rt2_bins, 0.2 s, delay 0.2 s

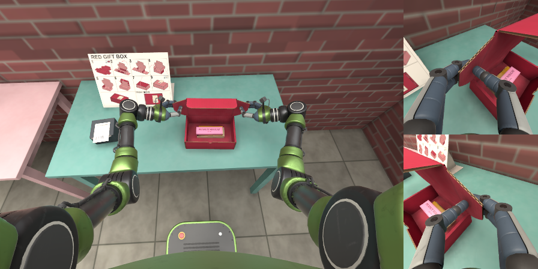R 669 -231 180, 69 59 -42, 65 -76 0, 7, tips 0 -13 146, 12 7 147, -12 16 147. L 686 90 181, 63 -66 -42, -72 -69 0, 4, tips 0 12 145, 12 -6 146, -12 -14 147. Base. Camera 105 -3 905, 50 -2 -87, -4 -100 0

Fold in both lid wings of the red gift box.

0 122 137 128 125 136 77 255 128 130 127 128 124 126 128 124 127 122 119 128 132 135 179 255 128 128 128 128 128 128 128 129 128 128 128 128
